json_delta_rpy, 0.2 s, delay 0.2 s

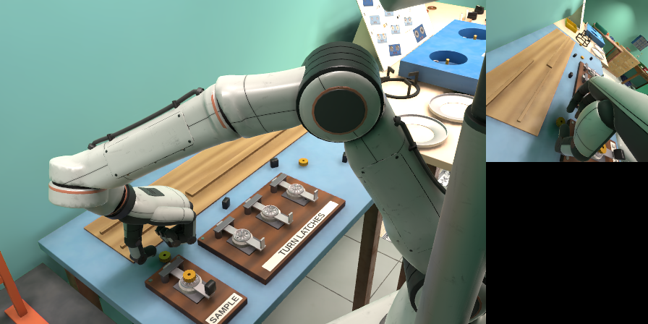R 437 345 31, 0 0 -100, 31 -95 0, 17, tips 24 40 155, 25 93 156, 9 62 105, -14 57 93, -30 55 85. Base. Camera -288 490 736, 75 -34 -57, -44 -90 -4

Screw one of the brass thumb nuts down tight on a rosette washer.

{"arm": {"position": {"x": -0.1, "y": 0.1, "z": -2.5}}}
